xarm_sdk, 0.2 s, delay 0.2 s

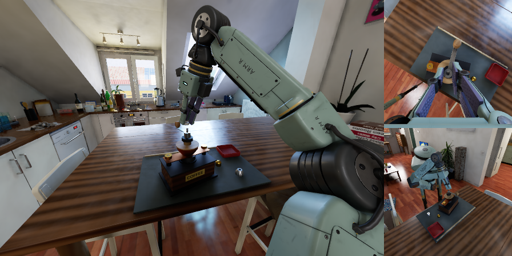R 651 133 243, 22 31 -92, 85 -53 2, 18. Base. Head 13 19. Camera 247 21 352, 92 21 -33, 22 -97 0
arm.set_servo_cartesian([651.1, 133.3, 242.6, 178.8, -22.4, 58.8])
arm.set_gripper_position(130)
base.move(0.0, 0.0, 0.0)
head.move(12.9, 19.0)

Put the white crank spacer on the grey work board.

arm.set_servo_cartesian([604.5, 181.4, 253.0, 178.3, -24.1, 58.8])
arm.set_gripper_position(110)
base.move(-0.1, 0.1, 0.0)
